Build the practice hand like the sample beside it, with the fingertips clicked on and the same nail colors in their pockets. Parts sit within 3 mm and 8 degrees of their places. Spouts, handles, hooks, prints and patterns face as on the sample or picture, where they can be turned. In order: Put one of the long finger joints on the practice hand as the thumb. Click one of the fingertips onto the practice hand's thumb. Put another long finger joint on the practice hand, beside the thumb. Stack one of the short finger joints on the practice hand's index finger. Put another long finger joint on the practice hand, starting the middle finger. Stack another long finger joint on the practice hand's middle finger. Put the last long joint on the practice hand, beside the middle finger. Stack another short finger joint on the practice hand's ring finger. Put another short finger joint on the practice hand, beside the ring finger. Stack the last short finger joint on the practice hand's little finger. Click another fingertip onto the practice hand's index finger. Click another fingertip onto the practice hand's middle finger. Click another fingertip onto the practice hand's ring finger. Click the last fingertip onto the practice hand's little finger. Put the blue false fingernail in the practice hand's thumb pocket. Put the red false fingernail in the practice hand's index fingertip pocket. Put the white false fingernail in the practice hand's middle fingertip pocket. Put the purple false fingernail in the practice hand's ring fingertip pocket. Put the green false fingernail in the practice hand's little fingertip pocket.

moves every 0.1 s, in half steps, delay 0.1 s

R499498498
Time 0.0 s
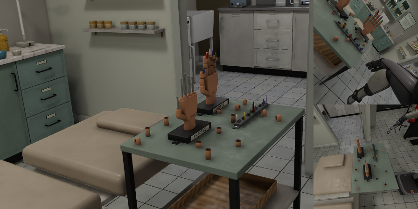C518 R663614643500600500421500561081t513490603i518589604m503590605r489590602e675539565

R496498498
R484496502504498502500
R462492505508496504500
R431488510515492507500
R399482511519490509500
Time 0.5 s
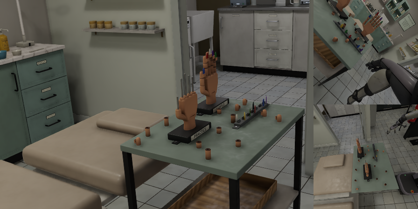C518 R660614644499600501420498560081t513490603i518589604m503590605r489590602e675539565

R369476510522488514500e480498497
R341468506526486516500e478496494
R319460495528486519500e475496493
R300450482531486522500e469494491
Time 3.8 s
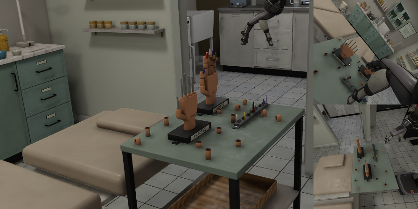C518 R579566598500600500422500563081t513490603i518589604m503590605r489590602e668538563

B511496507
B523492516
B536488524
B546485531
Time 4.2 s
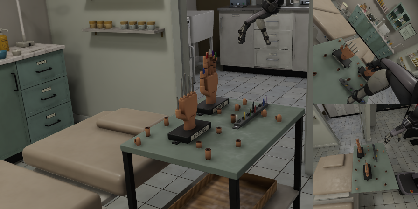C518 R575565598500600500421500561081t513490603i518589604m503590605r489590602e664538567

B554483536
B560482540
B563481542
B563481543
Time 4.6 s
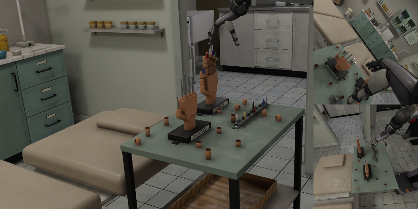C518 R548566608500600500415500553081t513490603i518589604m503590605r489590602e641538585

B560482541
B555483537
B547485532
R505496494 B537488526
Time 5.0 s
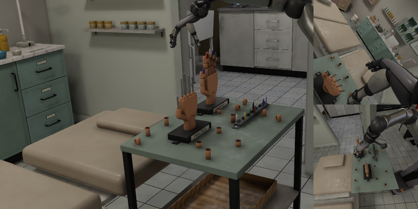C518 R516566615500600499409501542081t513490603i518589604m503590605r489590602e611538602

B526492518
B514495509
hold
hold
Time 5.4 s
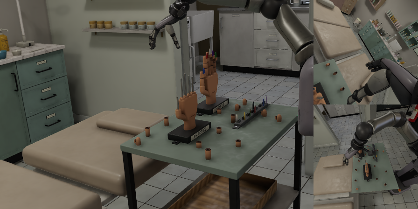C518 R501566616500600500407501537081t513490603i518589604m503590605r489590602e597538609

hold
hold
hold
hold
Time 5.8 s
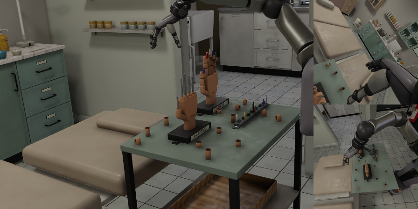C518 R502566616500600500407500537081t513490603i518589604m503590605r489590602e597538609

hold
hold
hold
Ri501500500r500491501
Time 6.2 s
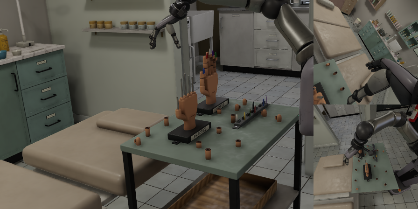C518 R502566616500600500407500537081t513490603i518589604m503590605r489590602e597538609

Rm501500500r500464495
Ri502500500m502500500r502446473
Rr502455456
Rr502479462
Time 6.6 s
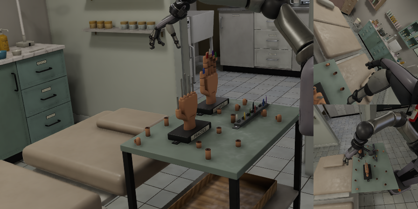C518 R502566616500600500407500537081t513490603i519589604m505590605r490544589e597538609

Rr501496479
Rr500499494
Rt500501500i500499500m500499500r500500495
R493504497500502500500t500509501i500488501m500491500
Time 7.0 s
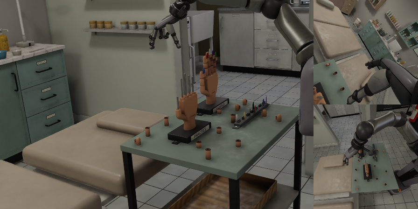C518 R502566616500600500407500537081t513489603i520589604m505590605r492533559e597538609

R482514496502504499500t500511501i500485501m500488500
R466542495504510499500t500515501i500487501m500488500
R454576491508518497500t500513500i500489500m500488500
R447604491509526496500t500512500i500489500m500488500
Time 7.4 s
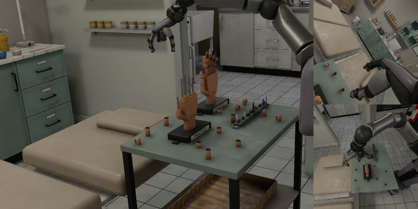C518 R499568616501600500408500539064t513500604i520575606m505579605r491534555e594538608

R447620491511532495500t500513500i500490500m500488500e433518469
R450626492513536493500t500505500i500495500m500489500e424526463
R453630492514538492500t500504500i500495500m500495500e415536458
R455630493513538491500t500503500m500496500e411548451
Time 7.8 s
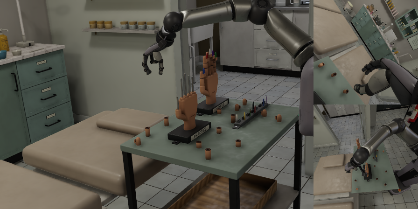C518 R489591615505600506418501557037t513514605i520564606m505563605r491534555e584541603

R458632493513538491500e408562448
R464628494511538492500i500497500m500498500e411574448
R469624495511534492500t501511498i500494499m500494498r500500498e419586452
R476608495509528491500t500501500i500500499m500499500r500500501
